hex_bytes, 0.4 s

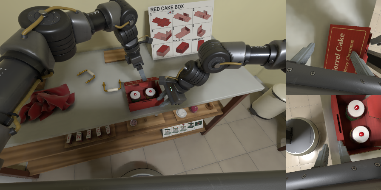R 83 519 337, -46 89 1, -27 -15 95, 25. L -5 478 488, 30 95 -10, 20 -17 -97, 95. Base. Camera 588, 0 81 59, 100 0 0

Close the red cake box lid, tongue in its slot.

800800800800800800C587CF9569AC66F76E7D3228800800800
